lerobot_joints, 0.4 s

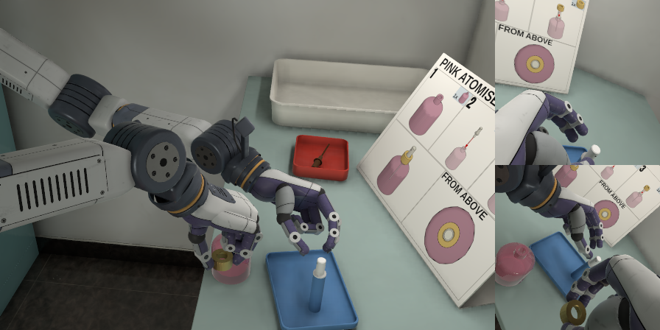R joints 94 34 -101 84 -100 46 -157, 663 -104 942, 0 0 -100, 84 53 0, 22, tips 14 27 124, 24 64 126, 6 65 125, -10 43 58, -21 41 52. L joints 52 5 -41 56 29 -31 77, 796 -26 912, 33 -80 -50, -92 -38 0, 25, tips 15 -27 124, 24 -67 125, 7 -67 125, -10 -40 66, -22 -39 59. Torso joints 669. Camera 729 -658 1449, -6 84 -54, 100 9 4
{"right_j1.pos": 93.8, "right_j2.pos": 34.0, "right_j3.pos": -101.3, "right_j4.pos": 83.9, "right_j5.pos": -99.7, "right_j6.pos": 46.4, "right_j7.pos": -156.6, "right_grip.pos": 23, "right_thumb_x.pos": 14.2, "right_thumb_y.pos": 27.4, "right_thumb_z.pos": 124.5, "right_index_x.pos": 23.7, "right_index_y.pos": 64.0, "right_index_z.pos": 125.7, "right_middle_x.pos": 6.0, "right_middle_y.pos": 65.3, "right_middle_z.pos": 125.1, "right_ring_x.pos": -10.1, "right_ring_y.pos": 42.7, "right_ring_z.pos": 57.6, "right_little_x.pos": -21.2, "right_little_y.pos": 41.2, "right_little_z.pos": 52.3, "left_j1.pos": 52.1, "left_j2.pos": 5.2, "left_j3.pos": -40.5, "left_j4.pos": 56.0, "left_j5.pos": 28.6, "left_j6.pos": -30.7, "left_j7.pos": 76.6, "left_grip.pos": 26, "left_thumb_x.pos": 15.0, "left_thumb_y.pos": -27.3, "left_thumb_z.pos": 123.8, "left_index_x.pos": 23.7, "left_index_y.pos": -67.0, "left_index_z.pos": 125.0, "left_middle_x.pos": 6.6, "left_middle_y.pos": -67.2, "left_middle_z.pos": 125.0, "left_ring_x.pos": -9.7, "left_ring_y.pos": -40.3, "left_ring_z.pos": 65.8, "left_little_x.pos": -21.6, "left_little_y.pos": -38.9, "left_little_z.pos": 59.0, "t1.pos": 669.2}

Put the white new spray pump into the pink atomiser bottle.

{"right_j1.pos": 93.8, "right_j2.pos": 34.0, "right_j3.pos": -101.3, "right_j4.pos": 84.0, "right_j5.pos": -99.7, "right_j6.pos": 46.5, "right_j7.pos": -156.6, "right_grip.pos": 8, "right_thumb_x.pos": 15.2, "right_thumb_y.pos": 32.3, "right_thumb_z.pos": 123.5, "right_index_x.pos": 23.7, "right_index_y.pos": 60.9, "right_index_z.pos": 124.7, "right_middle_x.pos": 6.0, "right_middle_y.pos": 64.3, "right_middle_z.pos": 125.1, "right_ring_x.pos": -10.0, "right_ring_y.pos": 41.5, "right_ring_z.pos": 59.7, "right_little_x.pos": -21.2, "right_little_y.pos": 40.2, "right_little_z.pos": 54.3, "left_j1.pos": 53.7, "left_j2.pos": 1.2, "left_j3.pos": -40.8, "left_j4.pos": 48.7, "left_j5.pos": 27.8, "left_j6.pos": -27.0, "left_j7.pos": 75.8, "left_grip.pos": 28, "left_thumb_x.pos": 15.2, "left_thumb_y.pos": -25.8, "left_thumb_z.pos": 124.2, "left_index_x.pos": 23.7, "left_index_y.pos": -67.6, "left_index_z.pos": 125.4, "left_middle_x.pos": 6.4, "left_middle_y.pos": -67.8, "left_middle_z.pos": 125.3, "left_ring_x.pos": -9.7, "left_ring_y.pos": -40.4, "left_ring_z.pos": 66.0, "left_little_x.pos": -20.6, "left_little_y.pos": -38.9, "left_little_z.pos": 59.0, "t1.pos": 669.2}
